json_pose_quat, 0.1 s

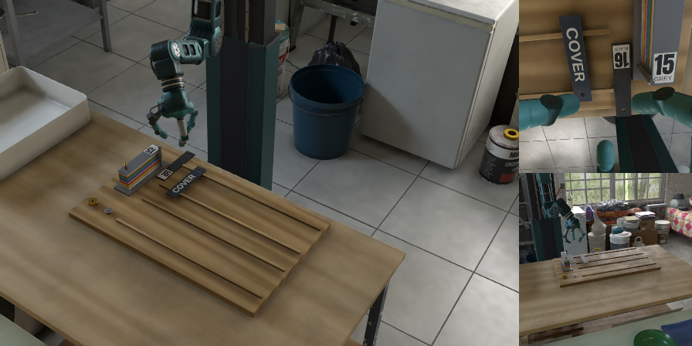R 412 95 150, -1 1 -100, -64 -77 0, 55, tips 0 -36 142, 31 18 143, -31 18 142. Base. Camera 1698 1014 1326, -69 -35 -64, -48 88 3
{"arm": {"position": [0.412, 0.095, 0.150], "rotation": [0.002, -0.941, 0.339, 0.007], "gripper": 0.055, "thumb": [0.000, -0.036, 0.142], "index": [0.031, 0.018, 0.143], "middle": [-0.031, 0.018, 0.142]}, "base": [0.000, 0.000, 0.000]}

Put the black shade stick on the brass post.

{"arm": {"position": [0.401, 0.088, 0.150], "rotation": [-0.001, -0.909, 0.416, 0.002], "gripper": 0.052, "thumb": [0.000, -0.034, 0.139], "index": [0.030, 0.017, 0.138], "middle": [-0.030, 0.017, 0.139]}}
